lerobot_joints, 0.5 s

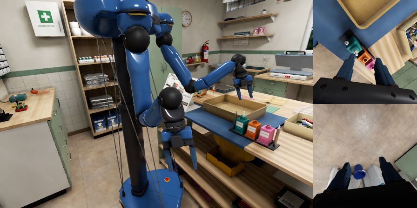R joints 46 -3 134 0 -112 34, 326 -471 181, 22 -23 -95, 96 20 18, 69. L joints -10 27 103 -1 -113 -78, 601 128 232, 29 -3 -96, 96 5 29, 48. Torso joints 796. Base. Camera 391 -864 555, -32 87 -36, 95 32 -5
{"right_j1.pos": 46.0, "right_j2.pos": -3.0, "right_j3.pos": 133.6, "right_j4.pos": -0.1, "right_j5.pos": -111.9, "right_j6.pos": 33.7, "right_grip.pos": 73, "left_j1.pos": -10.1, "left_j2.pos": 26.7, "left_j3.pos": 103.2, "left_j4.pos": -1.4, "left_j5.pos": -113.1, "left_j6.pos": -78.2, "left_grip.pos": 51, "t1.pos": 795.9, "forward.pos": 0.0, "left.pos": 0.0, "turn_left.pos": 0.0}

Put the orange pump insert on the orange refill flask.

{"right_j1.pos": 46.0, "right_j2.pos": -3.1, "right_j3.pos": 133.7, "right_j4.pos": -0.1, "right_j5.pos": -111.9, "right_j6.pos": 33.7, "right_grip.pos": 73, "left_j1.pos": -3.6, "left_j2.pos": 23.8, "left_j3.pos": 122.6, "left_j4.pos": -1.9, "left_j5.pos": -113.1, "left_j6.pos": -73.1, "left_grip.pos": 54, "t1.pos": 795.8, "forward.pos": -0.1, "left.pos": 0.1, "turn_left.pos": 0.0}
